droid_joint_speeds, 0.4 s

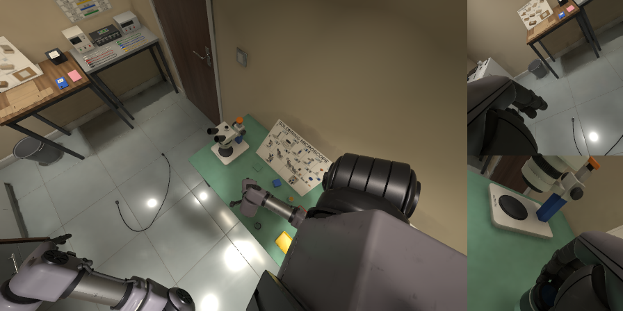R joints -29 -3 106 136 63 -110, 243 -263 146, -5 -11 -99, 53 -84 7, 29, tips 15 26 124, 23 70 125, 5 70 125, -12 64 122, -32 64 109. L joints 26 -2 108 -2 -96 -1, 565 262 487, 0 0 -100, -100 0 0, 96, tips 15 12 123, 26 -105 124, 5 -106 125, -16 -106 122, -40 -102 103. Torso joints 747. Base. Head -57 66. Camera 192 -50 1057, 22 -35 -91, -84 -54 0

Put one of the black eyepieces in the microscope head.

[0.42, -0.03, 0.09, -0.07, 0.34, -0.57, 0.85, 0.000, 0.000, 0.000, 0.000, 0.000, 0.000, 0.000, 0.000, 0.000, 0.000, 0.000, 0.000, 0.000, 0.000, 0.000, 0.00, 0.00, 0.00, 0.00, 0.00, 0.00, 0.00, 0.000, 0.000, 0.000, 0.000, 0.000, 0.000, 0.000, 0.000, 0.000, 0.000, 0.000, 0.000, 0.000, 0.000, 0.000, 0.000, 0.000, 0.000, 0.000, 0.00, 0.00]
